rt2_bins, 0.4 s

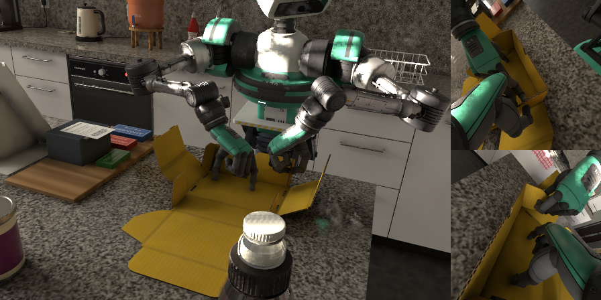R 513 20 16, 16 -2 -99, 8 100 -1, 56, tips 15 -1 124, 14 97 125, 6 44 74, -10 40 66, -22 39 60. L 486 147 45, 0 21 -98, -3 98 21, 0, tips 17 -35 106, 20 -50 105, 7 -44 63, -10 -41 57, -22 -42 52. Base. Camera 1341 289 474, -86 -31 -40, -36 93 5

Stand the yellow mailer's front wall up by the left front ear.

0 128 128 128 128 128 128 108 128 128 127 129 126 128 128 128 128 128 128 128 128 128 128 140 128 118 128 128 128 255 128 128 128 127 127 129 128 128 128 127 127 127 128 128 127 128 128 128
